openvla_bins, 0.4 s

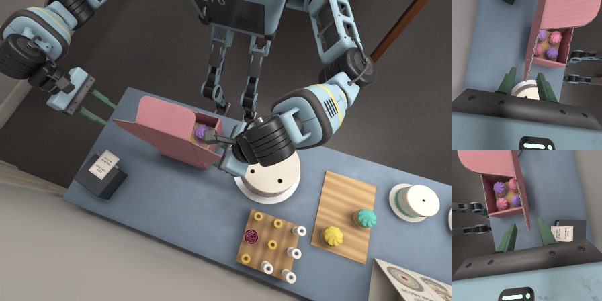R -337 -104 630, 49 45 74, -34 89 -31, 42. L -13 12 581, -44 14 89, 35 -88 31, 42. Base. Camera 819, -2 -34 -94

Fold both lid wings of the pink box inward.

129 129 130 128 128 128 98 127 128 130 128 128 128 98 128 128 128
